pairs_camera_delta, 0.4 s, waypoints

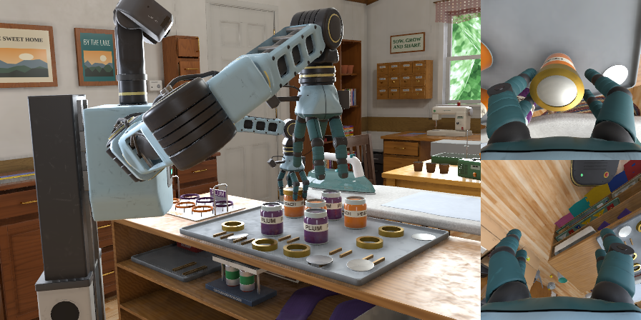R 131 8 826, 4 99 14, -16 -13 98, 112, tips 19 -66 131, 19 66 131, -19 66 131, -19 -66 131. L 180 114 1680, 4 99 14, -42 -11 90, 69, tips 19 42 131, 19 -43 131, -19 -43 131, -19 43 131. Base. Camera 445, -4 -99 -14

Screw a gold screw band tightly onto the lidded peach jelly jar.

R: position x=+0 y=+0 z=+0 thumb thumb_x=+0 thumb_y=+0 thumb_z=+0 index index_x=+0 index_y=+0 index_z=+0 middle middle_x=+0 middle_y=+0 middle_z=+0 ring ring_x=+0 ring_y=+0 ring_z=+0 | L: position x=+0 y=+0 z=+0 rotation rx=-2.4 ry=-55.8 rz=-7.8 grip=-1 thumb thumb_x=+0 thumb_y=+0 thumb_z=+0 index index_x=+0 index_y=+0 index_z=-1 middle middle_x=+0 middle_y=+1 middle_z=+1 ring ring_x=+0 ring_y=+0 ring_z=+0 | base forward=+0 left=+0 turn_left=+0.0
